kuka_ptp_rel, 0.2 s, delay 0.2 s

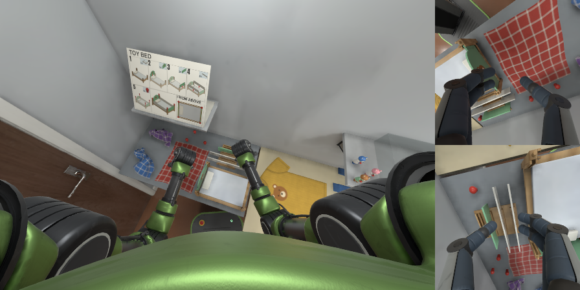R joints -14 -5 95 -29 -61 -131, 482 -168 182, 0 0 -100, -89 46 0, 35, tips 0 -27 146, 12 26 147, -12 26 147. L joints -19 -10 106 -32 -72 -123, 436 158 216, -1 -1 -100, 82 57 -1, 42, tips 0 30 145, 12 -29 147, -12 -29 147. Torso joints 839. Base. Camera 97 -4 1066, 47 -3 -88, -6 -100 0

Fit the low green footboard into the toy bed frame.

R: PTP_REL {A1 -0.28, A2 4.33, A3 -7.79, A4 -0.63, A5 3.07, A6 1.00}
R: GRIP(36.3)
L: PTP_REL {A1 2.94, A2 -0.12, A3 0.69, A4 4.07, A5 2.90, A6 -7.87}
L: GRIP(41.9)
